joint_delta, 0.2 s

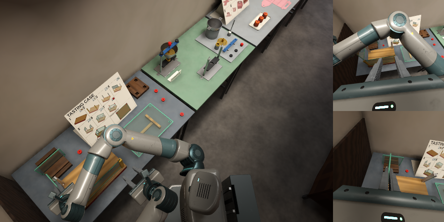R joints 116 10 -102 85 -110 106 110, 741 -111 273, 56 -53 -64, -69 -72 0, 4. L joints 122 9 -51 117 -84 97 73, 377 -110 454, 50 -50 -71, -71 -71 0, 45. Torso joints 614. Base. Camera 296 129 1437, -8 -48 -87, -100 5 6

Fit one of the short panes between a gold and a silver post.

R501499489505505492510496 L500500500501500500501500 B500500500
